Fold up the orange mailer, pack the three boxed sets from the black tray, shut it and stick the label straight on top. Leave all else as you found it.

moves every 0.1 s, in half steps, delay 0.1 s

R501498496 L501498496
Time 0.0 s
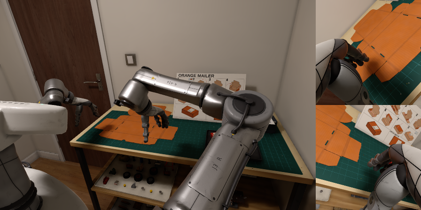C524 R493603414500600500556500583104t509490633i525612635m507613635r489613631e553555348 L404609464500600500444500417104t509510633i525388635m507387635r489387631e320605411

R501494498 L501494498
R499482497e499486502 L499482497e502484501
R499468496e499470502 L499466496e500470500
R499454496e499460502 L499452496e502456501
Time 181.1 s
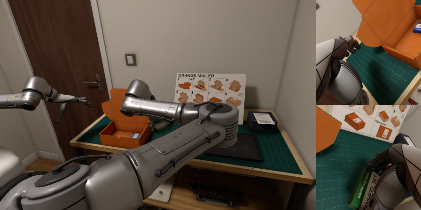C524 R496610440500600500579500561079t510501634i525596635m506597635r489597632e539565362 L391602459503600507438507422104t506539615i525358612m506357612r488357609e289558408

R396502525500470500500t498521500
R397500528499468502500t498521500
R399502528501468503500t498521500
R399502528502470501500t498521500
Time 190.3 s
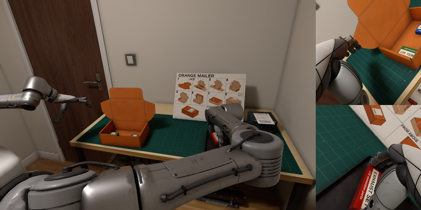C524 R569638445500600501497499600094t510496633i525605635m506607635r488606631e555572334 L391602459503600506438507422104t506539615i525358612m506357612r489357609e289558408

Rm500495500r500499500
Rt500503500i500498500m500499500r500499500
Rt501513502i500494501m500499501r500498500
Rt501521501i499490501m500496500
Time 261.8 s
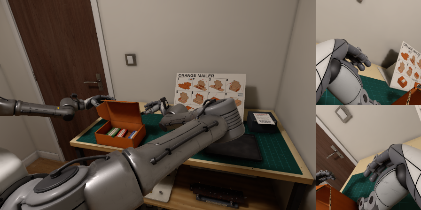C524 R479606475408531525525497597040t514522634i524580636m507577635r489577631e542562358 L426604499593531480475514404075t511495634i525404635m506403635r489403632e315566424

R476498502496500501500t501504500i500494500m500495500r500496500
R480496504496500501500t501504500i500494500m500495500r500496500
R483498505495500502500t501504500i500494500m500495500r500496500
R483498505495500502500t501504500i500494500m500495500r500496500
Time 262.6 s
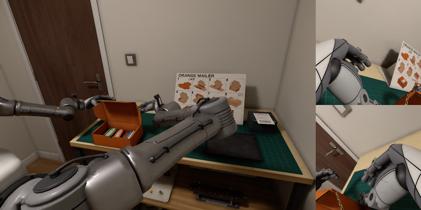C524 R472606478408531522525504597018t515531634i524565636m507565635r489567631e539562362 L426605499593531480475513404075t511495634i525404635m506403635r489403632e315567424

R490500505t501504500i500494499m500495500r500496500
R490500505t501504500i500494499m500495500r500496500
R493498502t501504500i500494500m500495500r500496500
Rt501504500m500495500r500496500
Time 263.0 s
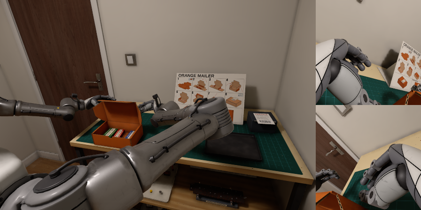C524 R471606480408531522525504597007t516536634i525558635m507559635r489562631e537562364 L426605499593531480475513404075t511495634i525404635m506403635r489403632e315567424

Rt501504500i500496500m500496500r500496500
Rt501504501r500495500
Rt501504501r500495500
Rt501505500
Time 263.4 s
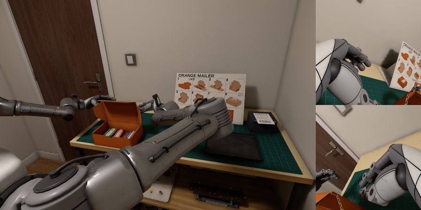C524 R471606480408531522525504597000t517541635i525555635m507555635r489557631e537562364 L426605499593531480475513404075t511495634i525404635m506403635r489403632e315567424

Rt500502499m500499500
Rt501507498i500497499m500498499
Rt501512495i499493497m500497498
R498498495t502517494i498490496m500496498
Rt501508497i499495498m500498499
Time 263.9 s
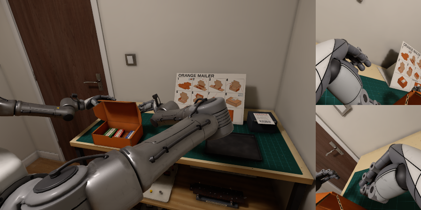C524 R471606480408531522525504597000t518545634i525554635m507554635r489555631e537563364 L426605499593531480475513404075t511495634i525404635m506403635r489403632e315567424

Rt500502499i499498499m499500500
Rt500501499i499498499
hold
L498498495
Rm501500500 L484498492503502499500
L467498491503506499500
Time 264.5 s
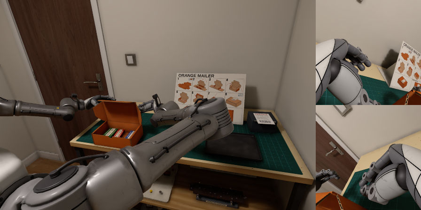C524 R471606480408531522525504597000t517544633i525555635m506554635r489555631e537563364 L425605499593531480474514404075t511495634i525404635m506403635r489403632e314566424

L458498487500508500500
L457498485500508500500
R498498495 L454500480
L452502473
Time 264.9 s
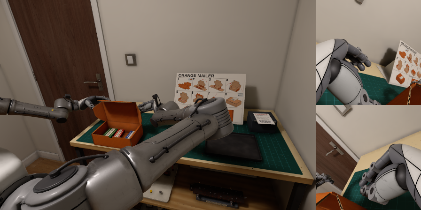C524 R471606480408531522525504597000t517544633i525555635m507554635r489555631e538563364 L416605496592531476470515406075t511494634i525404635m506403635r489403632e309562422

L462504470
L476502472
L491502482500502500500
hold
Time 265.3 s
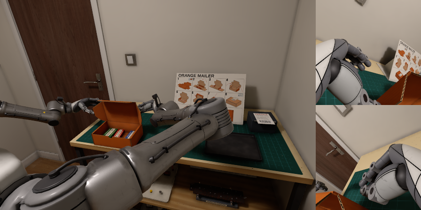C524 R471606480408531523525504597000t517544633i525555635m507554635r489555631e538563364 L410606491592530475470515406075t511494634i525404635m506403635r489403632e303561418

hold
L501498496
Lt500499500i500502500m500502500r500501500
L504498495t501496500i500506500m500505500r500504500
L509498493497500501500
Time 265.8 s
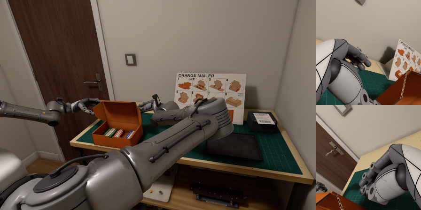C524 R471606480408531522525504597000t517544633i525555635m507554635r489555631e538563364 L410606491592530475469515406074t511494634i525405635m506404635r489403632e303561418

L516498491t501496500i500505500m500505500r500505500
L519498488496500501500t501496500i500505500m500505500r500505500
L519498488495500502500t501496500i500505500m500505500r500505500
L519498488495500502500t501496500i500505500m500505500r500505500
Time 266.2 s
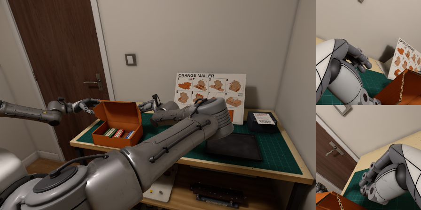C524 R471606480408531522525504597000t517544633i525555635m507554635r489555631e538563364 L413606489592530474469512406061t512489634i525412635m506411635r489409632e304561419

L519498488496500501500t501496500i500505500m500505500r500505500
L519498488495500502500t501496500i500505500m500505500r500505500e513494506
L519498488495500502500t501496500i500505500m500505500r500505500e513494506
L522496486495500502500t501496500i500505500m500505500r500505500e511502506
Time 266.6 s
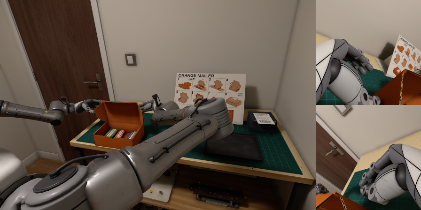C524 R471606480408531522525504597000t517544633i525555635m507554635r489555631e538563364 L417606488591531473469508405050t513484634i525418635m506417635r489415632e305561419

L522498486495500502500t501496500i500505500m500505500r500505500e511504506
L521498488496500501500t501496500i500505500m500505500r500505500e513500506
L521496488496500501500t501496500i500505500m500505500r500506500
L521498488495500502500t501496500i500505500m500505500r500506500
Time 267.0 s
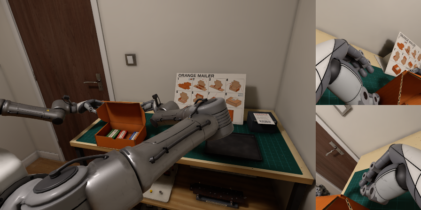C524 R471606480408531523525504597000t517544633i525555635m507554635r489555631e538563364 L421606486591530471469504405039t514479634i525424635m506423635r489421632e307561420

L520498490495500502500t501496500i500505500m500505500r500506500
L520496492495500502500t501496500i500505500m500505500r500506500
L519496494t501496500i500505500m500505500r500506500
L518496496496498501500t501496500i500505500m500505500r500506500
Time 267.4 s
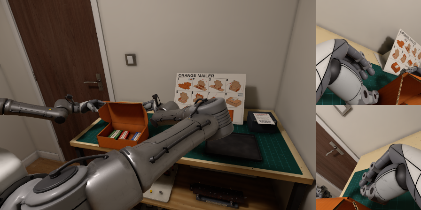C524 R471606480408531523525504597000t517544633i525555635m507554635r489555631e538563364 L425606484590531470469499405028t515474634i525430635m506429635r489429632e308561421

L516500497t501497500i500505500m500505500r500506500
L514498496t501497500i500505500m500505500r500506500
L513498498t500497501i500505500m500505500r500506500
L511498498t500497501i500505500m500505500r500506500
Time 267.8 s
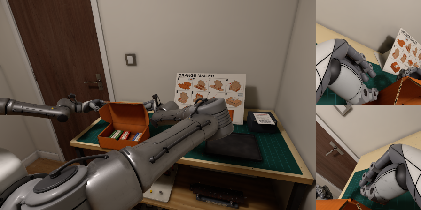C524 R471606480408531522525504597000t517544633i525555635m507554635r489555631e538563364 L428606485590530470469498405018t515469634i525436635m506435635r489436632e310563422

L511498498t501496500i500505500m500505500r500506500
L511498498t501495500i500505500m500505500r500506500
Lt501494500i500505500m500505500
L503498497t501495500m500505500
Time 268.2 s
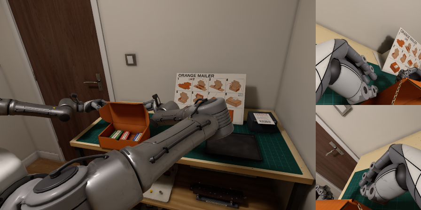C524 R471606480408531523525504597000t517544633i525555635m507554635r489555631e538563364 L430606485590530470469498405007t516464634i525442636m506442635r489444632e311564423

Lt501495500m500503500
Lt501495500
Lt501495500
Lt501495500
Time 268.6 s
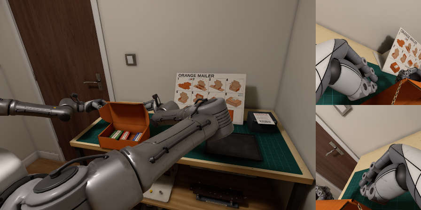C524 R471606480408531523525504597000t517544633i525555635m507554635r489555631e538563364 L430606485590530470469498405000t517458634i525445636m506445635r489445632e311565423

R491500495r500501500 Lt500499500i500501500r499499500
R475502491t499498501i500503501m500505501r499505501e506578489 Lt499504500i500496500m500495500r499494500e507498505
R479500486500504500500t498489501i502513501m500514501r499513501e513634469 Lt498512500i501490500m500486500r500485501
R491500482t497483501i501518501m500518501r500518500e504628472 Lt497516500i500486500m500484500r500481501
